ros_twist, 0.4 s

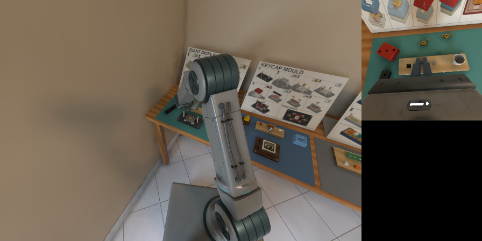R 647 162 37, 65 -25 -72, -35 -94 0, 7. Base. Camera 0 160 634, 64 8 -76, 13 -99 0

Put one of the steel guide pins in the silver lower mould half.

twist: {linear: {x: -0.002, y: 0.002, z: 0.032}, angular: {x: 0.00, y: 0.00, z: 0.00}}
gripper: {position: 0.000}
cmd_vel: {linear: {x: 0.000, y: 0.000}, angular: {z: 0.000}}
